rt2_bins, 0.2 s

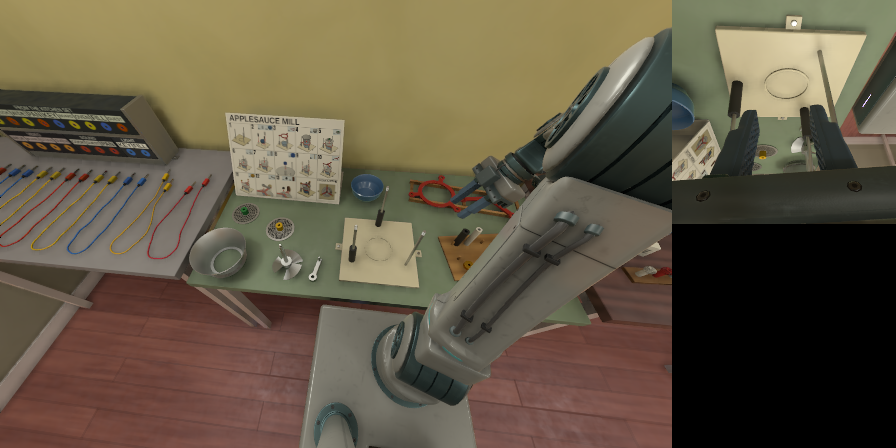R 403 -112 214, -8 48 -88, -99 -17 0, 40. Base. Camera -4 159 651, 58 7 -81, 12 -99 0

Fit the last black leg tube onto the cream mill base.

0 138 97 111 128 127 116 163 128 128 128
